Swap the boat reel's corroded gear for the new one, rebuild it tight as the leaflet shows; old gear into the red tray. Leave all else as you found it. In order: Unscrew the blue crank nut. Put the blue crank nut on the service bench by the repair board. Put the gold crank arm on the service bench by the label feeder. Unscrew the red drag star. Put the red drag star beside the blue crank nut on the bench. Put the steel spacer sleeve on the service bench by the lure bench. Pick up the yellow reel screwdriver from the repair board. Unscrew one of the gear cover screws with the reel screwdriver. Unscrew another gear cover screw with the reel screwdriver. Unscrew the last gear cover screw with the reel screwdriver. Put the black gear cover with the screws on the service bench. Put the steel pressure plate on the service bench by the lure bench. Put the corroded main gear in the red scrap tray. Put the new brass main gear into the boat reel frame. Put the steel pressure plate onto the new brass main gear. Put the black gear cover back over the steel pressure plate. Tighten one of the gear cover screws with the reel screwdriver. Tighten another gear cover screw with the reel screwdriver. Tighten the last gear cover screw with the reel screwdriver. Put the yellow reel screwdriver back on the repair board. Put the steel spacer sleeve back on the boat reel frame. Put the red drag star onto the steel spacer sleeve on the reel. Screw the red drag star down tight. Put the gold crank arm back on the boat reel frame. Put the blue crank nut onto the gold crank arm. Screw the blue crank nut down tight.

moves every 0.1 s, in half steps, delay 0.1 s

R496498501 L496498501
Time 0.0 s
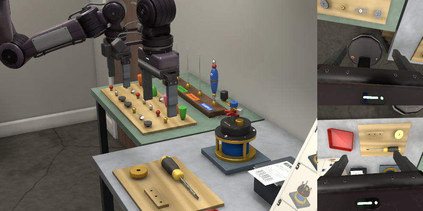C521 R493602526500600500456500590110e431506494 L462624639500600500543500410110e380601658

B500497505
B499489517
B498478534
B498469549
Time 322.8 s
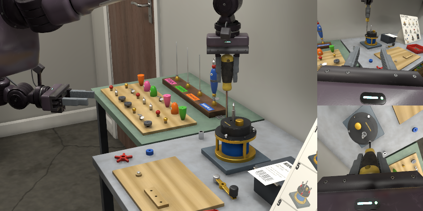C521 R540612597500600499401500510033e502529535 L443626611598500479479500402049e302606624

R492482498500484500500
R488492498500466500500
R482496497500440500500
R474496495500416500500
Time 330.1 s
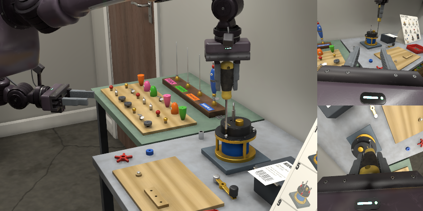C521 R537611575499600500402499480033e497527516 L443626611598499479479500402049e301606624

R496498499500384500500
R496498497500386500500
R496498497500386500500
R496496499500386500500
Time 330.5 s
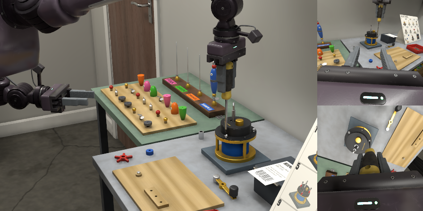C521 R537611575500600500453500412033e496527516 L443626611598499479479500402049e301606624

R496496499500386500500e502506500
R498498498500386500500
R498500498500384500500
R498498500500384500500
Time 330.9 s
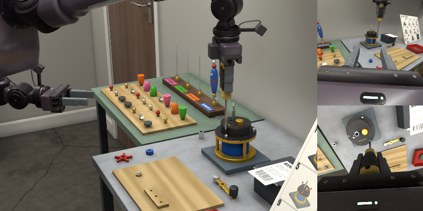C521 R537611575500600500527500404033e497528515 L443626611598499479479500402049e301606624

R498496500500386500500
R498498500500386500500
R498500500502394500500
R498504500502434500500
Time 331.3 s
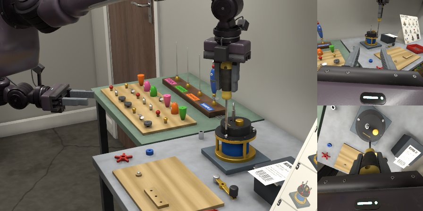C521 R537611575500600499595500468033e497528515 L443626611598499479479500402049e301606624

R498506500500484500500
R496506499500544500500
R496504499500592498500
R496504499500612500500
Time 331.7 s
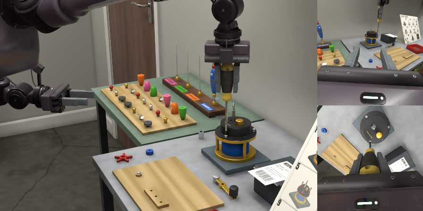C521 R537612575500600500593500463033e497529515 L443626611598499479479500402049e302606624

R496506499500616500500e502504502
R496506499500618500500
R496506499500616500500
R496506501500616500500
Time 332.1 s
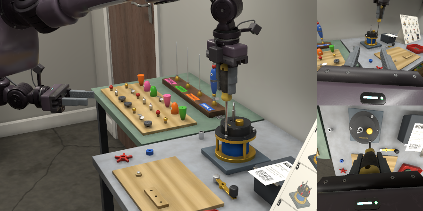C521 R537612575500600500533500406033e497530515 L443626611598499479479500402049e302606624

R496506501500618500500e500504498
R496506499502618500500
R498506500502618500500
R498506502502618500500
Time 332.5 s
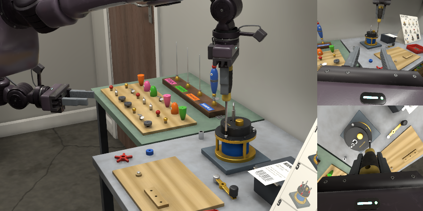C521 R537612575500600499449500414033e497532515 L443626611598499479479500402049e302606624

R498506502502616500500e502502502
R498506502502616500500
R498506502502616500500
R498506502502616500500
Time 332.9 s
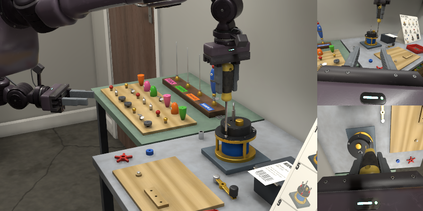C521 R537612575500600499404500474033e498532516 L443626611598499479479500402049e302606624

R500506500502618500500e500502500
R500506500502618500500
R498506500502616498500e499504496
R498506500502616498500
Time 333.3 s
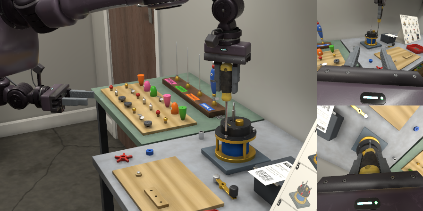C521 R537612575499600499425500566033e498533516 L443626611598499479479500402049e302606624

R500508500502618498500e500500500
R500508500502618500500
R498508500502608498500
R498508500502568498500
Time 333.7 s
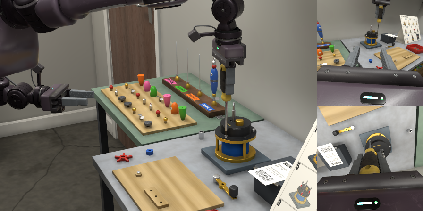C521 R537612575499600500491500600033e498532516 L443626611598499479479501402049e302606624

R498508500502526500500
hold
R498508500
R498506500e498498498
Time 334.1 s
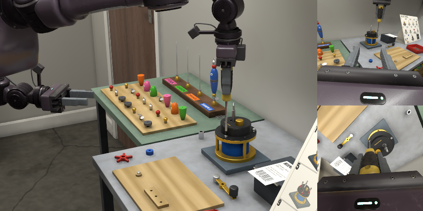C521 R537612575500600500521501598033e498533516 L443626611598499479479500402049e302606624

R498496500e496488497
R498488500502492498500e496482499
R498486502500452498500e498484502
R496490501500410498500e499490504
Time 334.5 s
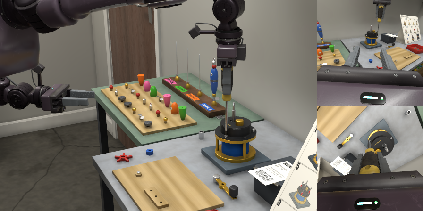C521 R538612575499600500518500598033e497531515 L443626611598500479479500402049e302606624

R494494499500390500500e499492504
R494496501500386500500
R496498501500386500500
R496498499500386500500e500488508
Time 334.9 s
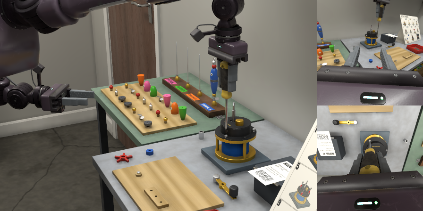C521 R537610575500600500436499577033e497529516 L443626611598499479479500402049e301606624

R496498499500386500500
R496496499500384498500
R494498499500384500500e499490504
R496498499500386500500
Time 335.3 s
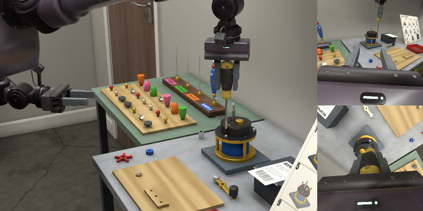C521 R537610575500600500401500512033e497528516 L443626611598499479479500402049e301606624

R496496499500386498500
R496498499500386498500
R496498497500384500500
R496498497500384500500
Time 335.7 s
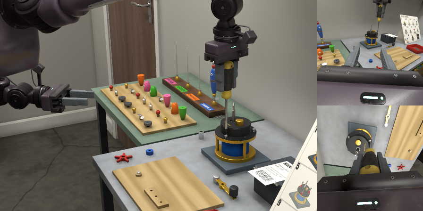C521 R537610575500600500427500432033e496527516 L443626611598499479479500402049e301606624

R496498499500386500500e502508500
R496498499500386500500
R498498498500386500500
R498496498500386498500
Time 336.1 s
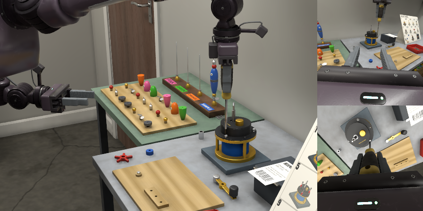C521 R537611575499600500516500401033e497528515 L443626611598499479479500402049e301606624

R498496500500384498500
R498498500500384500500
R498500500500386500500
R498504500500394500500
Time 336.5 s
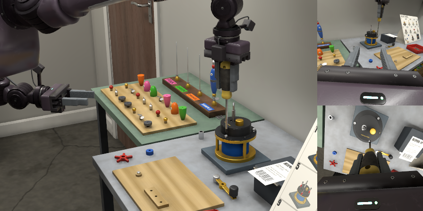C521 R537610575500600500580500440033e496528515 L443626611598499479479500402049e301606624

R498504500500434500500
R498504500500476500500
R496504499e504508503
R496504499500508500500e504512501
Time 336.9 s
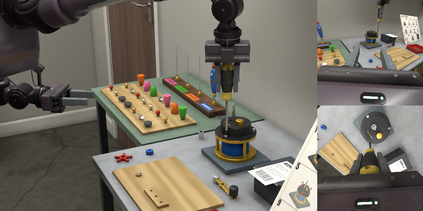C521 R537612575500600500599500488033e497528515 L443626611598499479479500402049e301606624

R496504499500550500500
R496504499500592500500
R496506499500612500500
R496506499500618500500
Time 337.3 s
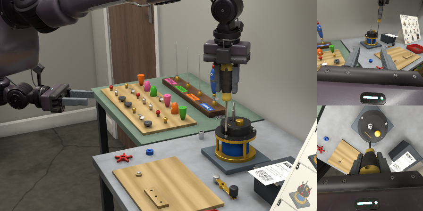C521 R537612575500600500584500445033e497531515 L443626611598499479479500402049e302606624

R496506499500618500500e500506498
R496506499500616500500
R496506499500616500500
R496506499500618500500e502502502
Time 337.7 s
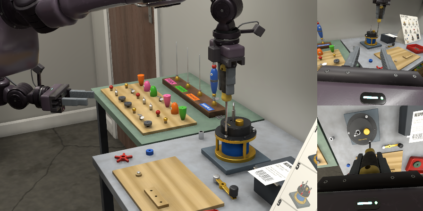C521 R537612575500600499522499403033e497532515 L443626611598499479479500402049e302606624

R496506501502618500500
R498506502500616500500
R498506502502616500500
R498506502502618500500e500500500
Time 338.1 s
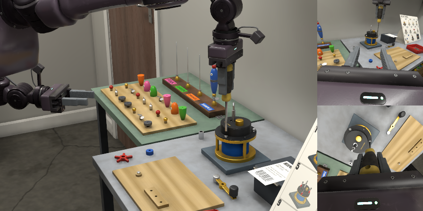C521 R537612575500600499440500420033e498532515 L443626611598499479479501402049e302606624

R498506502502616500500
R498506502502616500500
R498506500502618500500e500502500
R500506500502618500500
